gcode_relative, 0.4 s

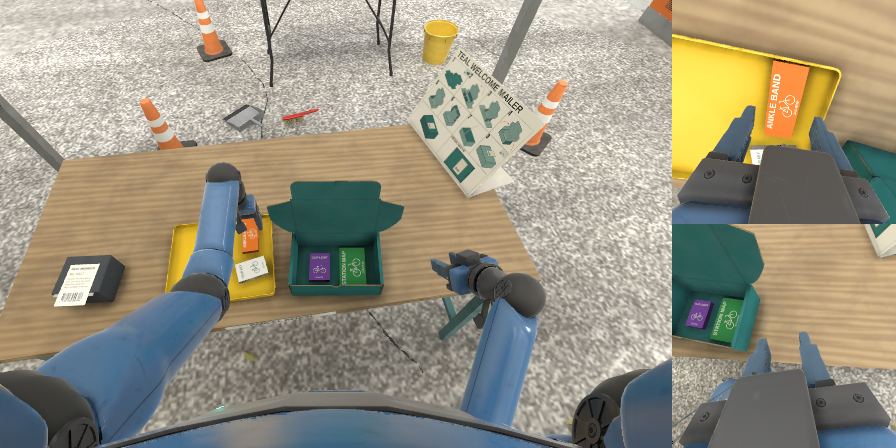R 434 -253 994, 63 23 -74, 34 -94 0, 38. L 613 263 866, 3 0 -100, 15 -99 1, 70. Base. Head 0 57. Camera 99 0 1681, 54 0 -84, 0 -100 0

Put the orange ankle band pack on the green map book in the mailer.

T2 G91 G1 X0.8 Y0.5 Z-40.7 A0.0 B0.0 C0.5 S69.9
